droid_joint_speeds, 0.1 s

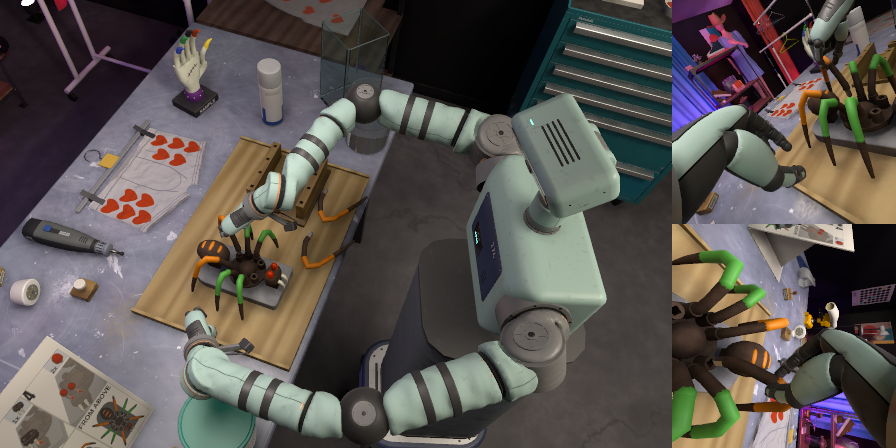R joints 86 41 -84 82 68 -67 47, 621 -107 1138, 30 -39 -87, 80 60 0, 2, tips 13 29 105, 13 51 105, 6 37 54. L joints 72 38 -62 44 145 -62 -29, 637 124 1124, -5 -40 -92, -63 73 -28, 12, tips 13 -22 104, 13 -57 106, 6 -37 62. Torso joints 403. Base. Camera 401 546 2173, -2 -55 -83, -100 -3 5

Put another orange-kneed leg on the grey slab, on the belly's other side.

[-0.08, 0.00, -0.01, -0.06, -0.08, 0.10, -0.05, 1.00, 0.000, 0.000, 0.000, 0.000, 0.000, 0.000, 0.000, 0.000, 0.000, 0.00, 0.00, 0.00, -0.01, 0.00, 0.00, 0.00, 0.85, 0.000, 0.000, 0.000, 0.000, 0.000, 0.000, 0.000, 0.000, 0.000, 0.000, 0.000, 0.000, 0.00]
